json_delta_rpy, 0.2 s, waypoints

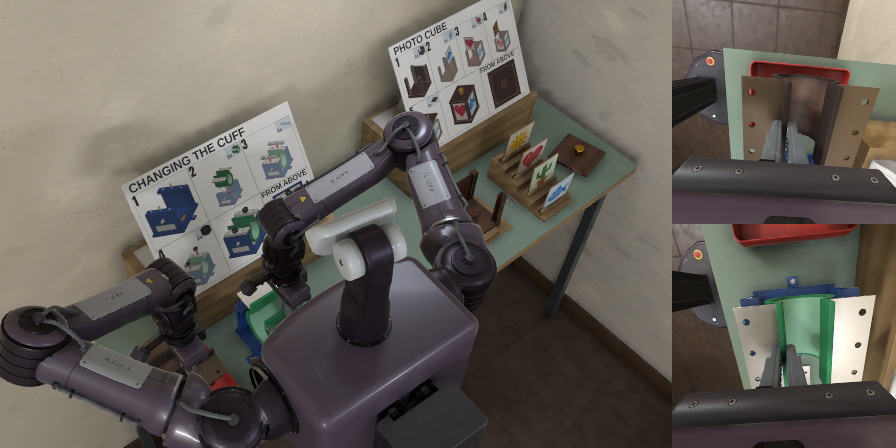R 394 -80 165, 0 0 -100, 100 4 0, 6. L 388 163 180, 0 0 -100, 100 5 0, 6. Base. Camera -400 411 1572, 50 -39 -77, -59 -80 2

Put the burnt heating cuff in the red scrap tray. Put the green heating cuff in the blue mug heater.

{"right": {"position": {"x": -0.2, "y": 0.0, "z": 1.1}, "rotation": {"roll": 0.0, "pitch": -0.2, "yaw": 0.0}, "grip": 0.00}, "left": {"position": {"x": 0.5, "y": -0.5, "z": 0.7}, "rotation": {"roll": 0.2, "pitch": -0.3, "yaw": 0.4}, "grip": 0.00}}
